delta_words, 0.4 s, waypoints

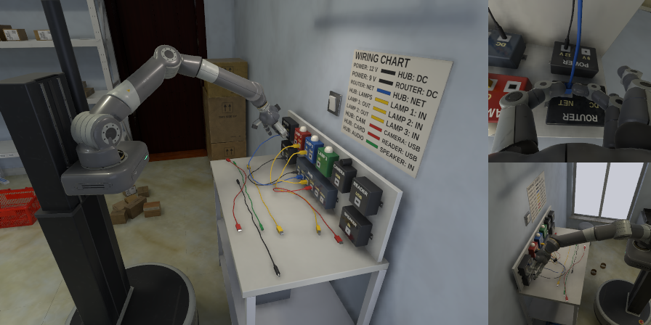R 189 494 1295, 53 83 18, -34 1 94, 9, tips 0 -19 158, 30 94 176, 0 14 160, -30 95 176. Camera 671, 0 45 89, 100 1 0

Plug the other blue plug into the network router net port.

R right 3 down 2 tipaway 5 tipright 12 close 9t500516490i500501500m500476484r500499500
